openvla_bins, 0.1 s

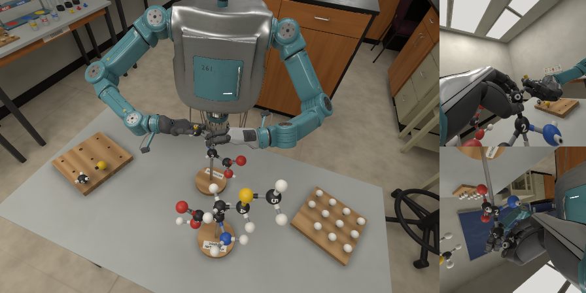R -73 -49 711, 69 16 -71, 73 -15 67, 24, tips 16 26 124, 25 64 126, 6 65 125. L -21 -15 710, -82 22 54, 56 7 82, 24, tips 16 -26 124, 25 -66 125, 5 -65 125. Base. Camera 779, 5 -64 -77

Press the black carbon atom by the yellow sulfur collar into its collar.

127 127 128 128 128 128 24 128 128 128 128 128 128 128 128 128 128 128 128 128 128 128 25 128 128 128 128 128 128 128 128 128 128 128 128
